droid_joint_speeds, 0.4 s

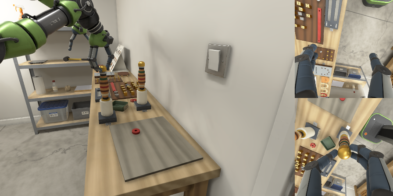R joints -42 37 78 -9 -76 -167, 582 200 249, 0 0 -100, -89 -46 0, 28, tips 0 -23 145, 12 22 146, -12 21 146. L joints 43 76 10 -29 -115 -48, 534 708 297, 0 0 -100, -100 0 0, 126, tips 0 75 145, 12 -74 147, -12 -74 147. Torso joints 780. Base. Camera 475 -524 383, 37 85 -36, 92 -40 0

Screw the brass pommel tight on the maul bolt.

[-0.13, 0.15, -0.27, -0.84, -0.37, 1.35, 0.93, 0.000, 0.055, -0.024, 0.000, -0.040, -0.014, 0.000, -0.040, -0.016, 0.00, -0.02, 0.03, 0.00, -0.01, -0.01, 0.00, 0.000, 0.000, 0.000, 0.000, 0.000, 0.000, 0.000, 0.000, 0.000, 0.000, 0.000, 0.000, 0.000]
